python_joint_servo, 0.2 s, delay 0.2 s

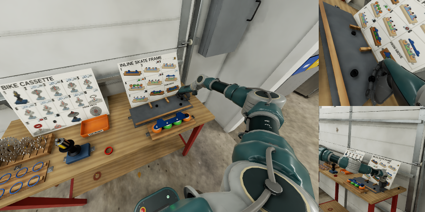R joints 68 64 -85 62 120 -47 -56, 598 -418 2, 0 0 -100, 79 61 0, 8, tips 17 29 106, 18 61 107, 6 43 74, -10 40 66, -22 40 60. Torso joints 706. Base. Head -23 48. Camera 126 -36 576, 62 -26 -74, -39 -92 0
arm.servo_j([1.195, 1.113, -1.490, 1.089, 2.089, -0.814, -0.979])
arm.gripper.move(0.008)
arm.move_thumb(0.017, 0.029, 0.106)
arm.move_index(0.018, 0.061, 0.107)
arm.move_middle(0.006, 0.043, 0.074)
arm.move_ring(-0.010, 0.040, 0.066)
arm.move_little(-0.022, 0.040, 0.060)
torso.move(0.706)
base.move(0.000, 0.000, 0.000)
head.move(-0.396, 0.835)

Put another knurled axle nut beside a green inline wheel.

arm.servo_j([1.209, 1.114, -1.503, 1.091, 2.093, -0.815, -0.976])
arm.gripper.move(0.000)
arm.move_thumb(0.018, 0.036, 0.104)
arm.move_index(0.019, 0.054, 0.105)
arm.move_middle(0.006, 0.043, 0.068)
arm.move_ring(-0.010, 0.040, 0.061)
arm.move_little(-0.021, 0.041, 0.056)
head.move(-0.394, 0.835)
